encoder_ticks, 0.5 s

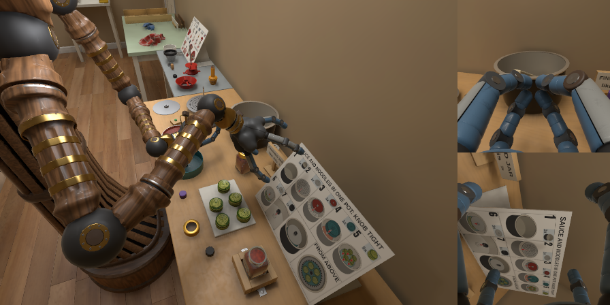R joints 85 56 -102 130 14 -76 99, 679 -402 257, 74 -19 -64, 32 -74 59, 187, tips 0 -104 179, 103 0 179, 0 103 179, -103 0 179. L joints 20 19 -101 96 -72 -97 -139, 568 -87 178, 97 26 0, 19 -70 69, 15, tips 0 18 178, 17 0 178, 0 -17 178, -16 0 178. Torso joints 447. Base. Camera 307 -892 804, 27 67 -69, 94 -35 3
3016,2688,892,3523,2208,1182,3171,187,0,-104,179,103,0,179,0,103,179,-103,0,179,2279,2262,903,3146,1231,945,465,15,0,18,178,17,0,178,0,-17,178,-16,0,178,447,0,0,2048

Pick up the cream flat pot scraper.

3016,2688,892,3522,2208,1183,3171,187,0,-104,179,103,0,179,0,103,179,-103,0,179,2277,2354,1013,3060,1328,1074,512,18,0,19,179,18,0,179,0,-19,179,-19,0,179,447,0,0,2048
